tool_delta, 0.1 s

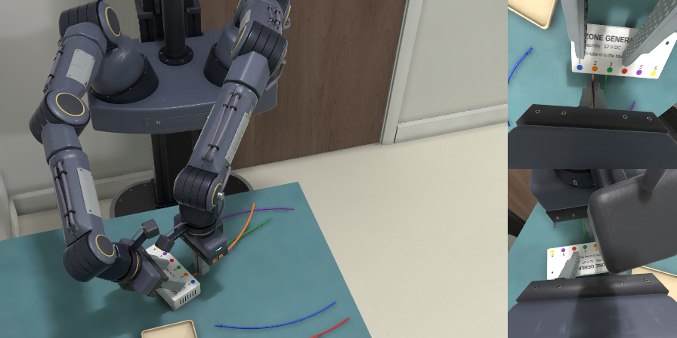R -141 1142 873, 54 74 41, 61 0 -80, 49. L -82 1165 910, 0 100 0, -66 0 75, 3. Camera 1193, 1 70 72, 100 -2 0

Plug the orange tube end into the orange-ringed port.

R496499505500499500501 L506500500500500500497
